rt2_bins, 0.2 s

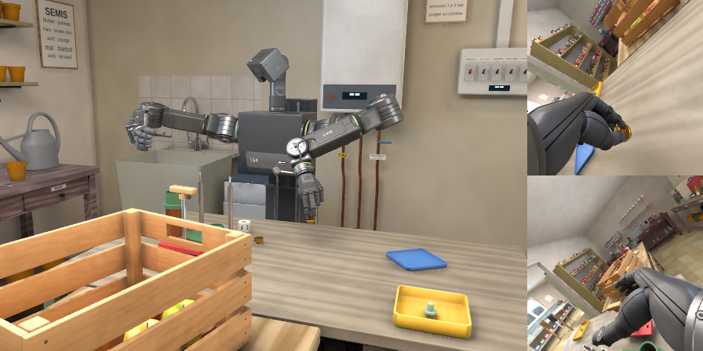R 572 -161 1141, 4 100 -7, 100 -4 0, 75, tips 13 -5 104, 17 83 105, 3 83 105, -11 83 102, -23 82 89. L 488 298 936, 2 20 -98, -85 -52 -12, 4, tips 12 -29 105, 21 -44 106, 5 -47 106, -8 -35 47, -18 -34 43. Base. Camera 1689 730 1302, -88 -43 -20, -43 90 1

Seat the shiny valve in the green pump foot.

0 128 128 128 128 128 128 17 128 128 128 128 128 128 128 128 128 128 128 128 128 128 128 128 91 129 128 128 110 255 128 128 128 128 128 128 128 128 128 128 128 128 128 128 128 128 128 128
